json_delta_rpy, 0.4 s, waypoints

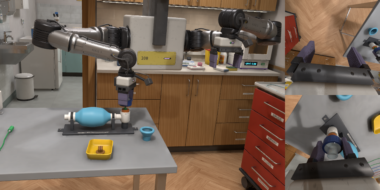R 381 -219 131, 0 0 -100, 84 -54 0, 50. L 479 155 301, 0 0 -100, 0 -100 0, 94. Base. Camera 1420 -442 474, -92 26 -29, 26 97 6

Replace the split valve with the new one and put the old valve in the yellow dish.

{"right": {"position": {"x": 0.3, "y": 1.1, "z": -10.8}, "rotation": {"roll": 0.1, "pitch": -0.1, "yaw": -1.3}, "grip": 0.42}, "base": {"forward": 0.0, "left": -0.1, "turn_left": 0.0}}
